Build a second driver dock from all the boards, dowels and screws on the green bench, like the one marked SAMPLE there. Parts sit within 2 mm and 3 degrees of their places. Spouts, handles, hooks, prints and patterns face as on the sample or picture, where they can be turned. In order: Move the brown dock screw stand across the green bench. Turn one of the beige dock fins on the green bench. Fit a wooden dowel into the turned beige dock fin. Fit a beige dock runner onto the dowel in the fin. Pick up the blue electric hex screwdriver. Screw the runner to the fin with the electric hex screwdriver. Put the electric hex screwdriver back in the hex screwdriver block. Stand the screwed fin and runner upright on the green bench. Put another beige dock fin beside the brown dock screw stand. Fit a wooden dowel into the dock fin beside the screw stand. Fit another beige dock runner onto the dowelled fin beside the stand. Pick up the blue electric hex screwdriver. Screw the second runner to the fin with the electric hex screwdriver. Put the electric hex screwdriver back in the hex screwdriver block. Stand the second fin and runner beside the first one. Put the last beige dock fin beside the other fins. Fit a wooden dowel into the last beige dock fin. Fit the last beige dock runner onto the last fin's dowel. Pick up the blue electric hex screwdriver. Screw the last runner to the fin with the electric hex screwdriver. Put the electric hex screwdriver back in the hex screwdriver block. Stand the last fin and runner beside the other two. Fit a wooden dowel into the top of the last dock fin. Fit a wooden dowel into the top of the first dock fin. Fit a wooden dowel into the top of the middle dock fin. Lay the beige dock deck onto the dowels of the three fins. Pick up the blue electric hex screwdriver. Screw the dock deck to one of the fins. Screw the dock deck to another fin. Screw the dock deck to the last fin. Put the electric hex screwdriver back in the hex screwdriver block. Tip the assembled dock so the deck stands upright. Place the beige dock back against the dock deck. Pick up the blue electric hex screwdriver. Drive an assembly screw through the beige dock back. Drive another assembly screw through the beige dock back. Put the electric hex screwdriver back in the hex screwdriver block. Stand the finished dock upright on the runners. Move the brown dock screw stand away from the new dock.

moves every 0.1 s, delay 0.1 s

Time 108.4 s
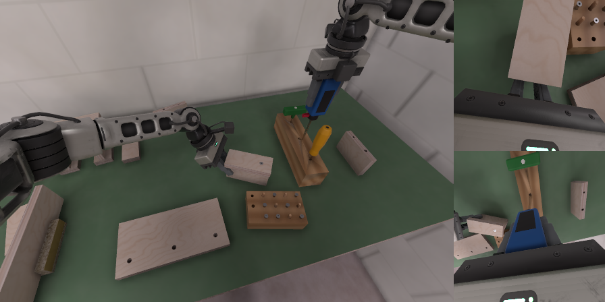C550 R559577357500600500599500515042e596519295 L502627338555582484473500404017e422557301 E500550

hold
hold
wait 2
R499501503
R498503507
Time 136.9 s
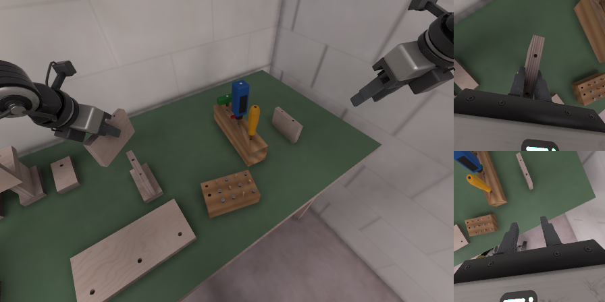C550 R570560338487592537595500532042e622510260 L427585339512587549597500476017e372534259 E500550

B510501569
B509500562
B508500554
L501499500 B506500544
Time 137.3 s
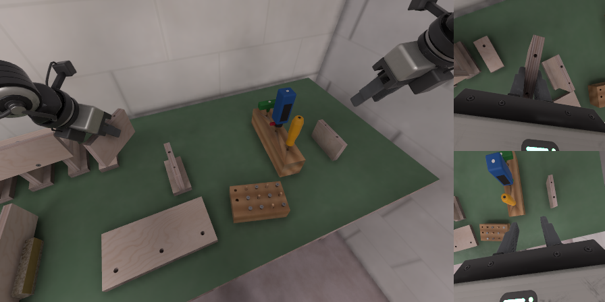C550 R570560338487592537595500532042e622510260 L427585339512587549597500476017e372534259 E500550

B505500533
R501500500 L501499500 B503500522
hold
R502500499 L502499500
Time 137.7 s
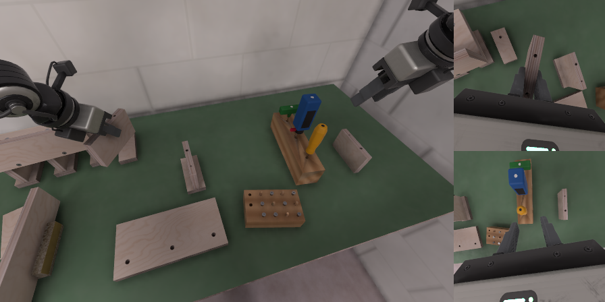C550 R571560338487592538595500532042e622510260 L427585339512587549597500476017e372534259 E500550

L501499500
hold
hold
hold
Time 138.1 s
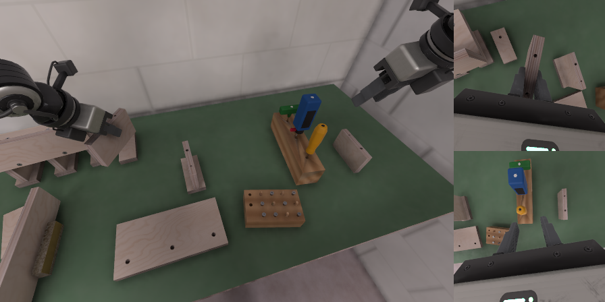C550 R571560338487592538595500532042e622510259 L428585339512587549597500476017e372534259 E500550

hold
L506500500500501500500
L514500500500503500500
L528501499500507500500
L540501499500510500500
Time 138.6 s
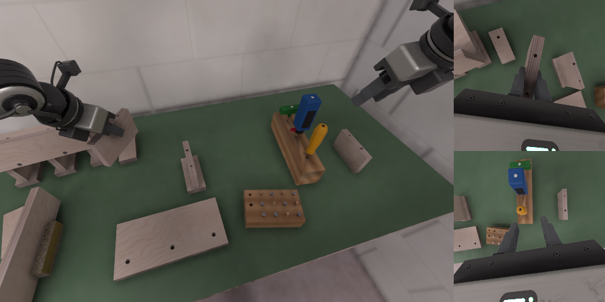C550 R571560338487592538595500532042e622510260 L431585339513587548596501473017e374535263 E500550

L550502499500512500500
L556503499500514500500
L559505499500514500500e523508537
L559506499500514500500
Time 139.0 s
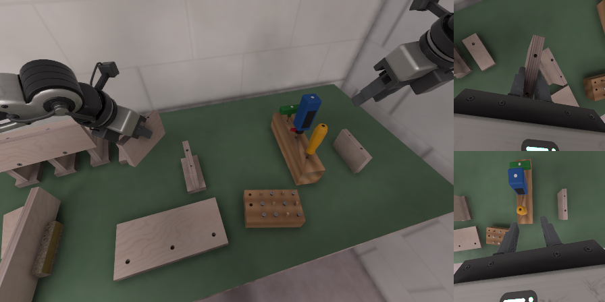C550 R571560338487592538595500532042e622510260 L453587339522587545590501455017e382539277 E500550

L559506499500514500500
L558508498500515499500
L558510498500515499500
L557512499500514500500e538508529
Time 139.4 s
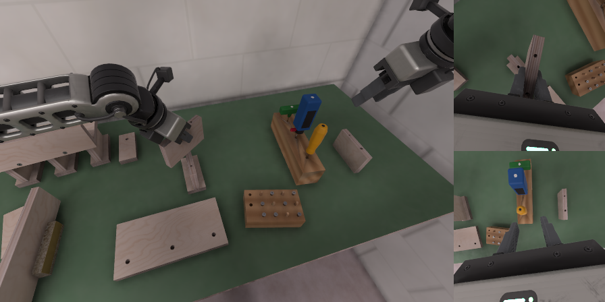C550 R571560338487592538595500532042e622510260 L478590338531587539578500438017e396544292 E500550

L557514499500514500500
L555516499500514499500
L553522497500514499500
L549527498500514500500
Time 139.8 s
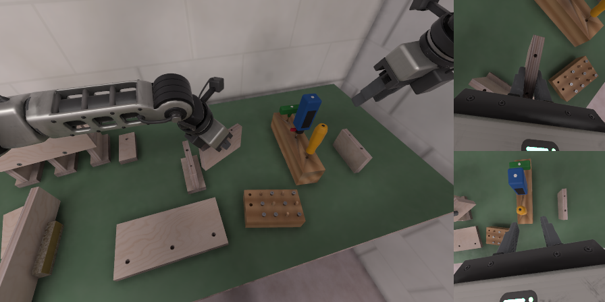C550 R571560338487592538595500532042e622510260 L502597338538587531564500423017e414548301 E500550

L543533498500514500500
L535537498500513499500
L523538499501510499500
L513534500501507500500
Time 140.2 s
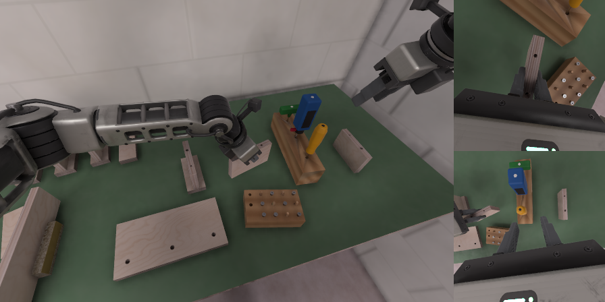C550 R571560338487592538595500532042e622510260 L519611337544587523547500412017e427556303 E500550

L505527500500504500500
L501518500
L500510500
L500504500500500500500
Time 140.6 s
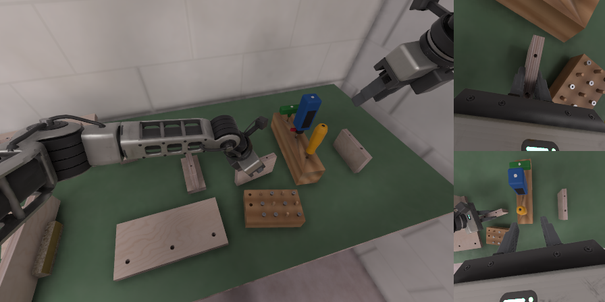C550 R571560338487592538595500532042e622510260 L522621337545587521543500409017e430560302 E500550

L499501500
L499500500
hold
hold
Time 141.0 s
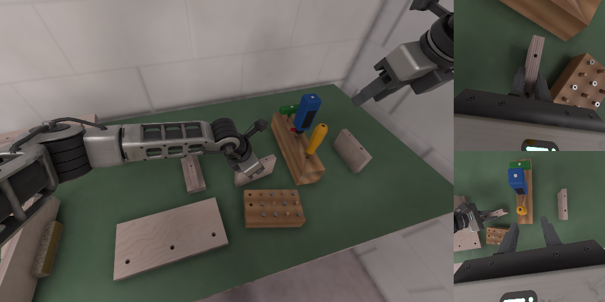C550 R571560338487592538595500532042e622510260 L522622337545587521542500409017e430560302 E500550

L500500500500500500521
hold
hold
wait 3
L500498500
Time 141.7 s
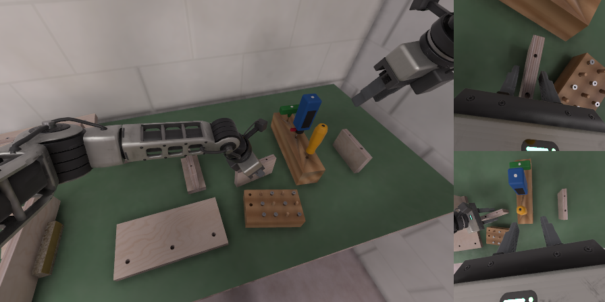C550 R571560338487592538595500532042e622510260 L522622337545587521542500409038e430560302 E500550

L500494500
L500486500e498490504
L500477499
L500470494
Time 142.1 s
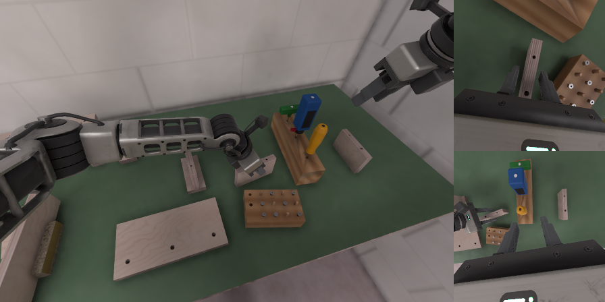C550 R571560338487592538595500532042e622510260 L522616337545587521542500409038e429557303 E500550

L501465486501500499500
L502470477501500497500
L502483466501500496500
L502500463501500497500
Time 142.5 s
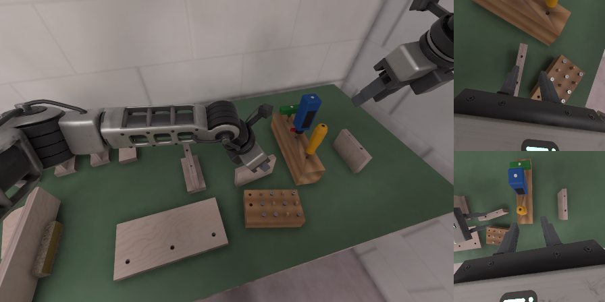C550 R571560338487592538595500532042e622510260 L522605327548585523543500410038e425554303 E500550

L502516466502500497500
L502522475501500497500
L502519486
L501512494500500499500
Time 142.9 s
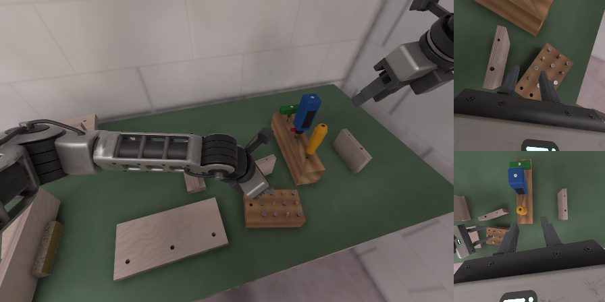C550 R571560338487592538595500532042e622510260 L523612317551582524543500410038e423561300 E500550

hold
hold
L500500500
hold
L500500500500500500484
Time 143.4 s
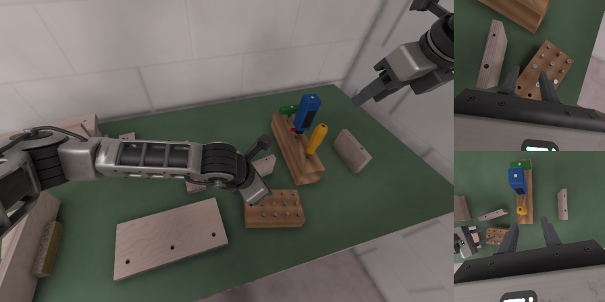C550 R571560338487592538595500532042e622510260 L523613316552582524543500410038e423562299 E500550

hold
hold
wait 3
L500502500
L500505500
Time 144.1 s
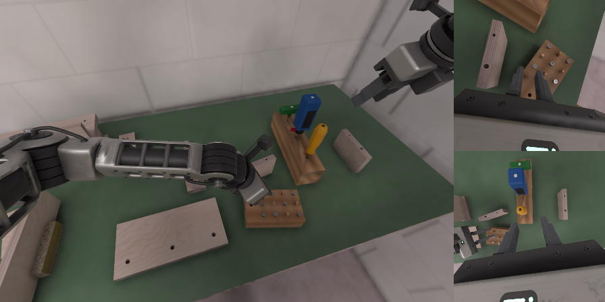C550 R571560338487592538595500532042e622510260 L523613316552582524543500410022e423562299 E500550

L500510500
L500513500
L500513500e501503499
L500509500
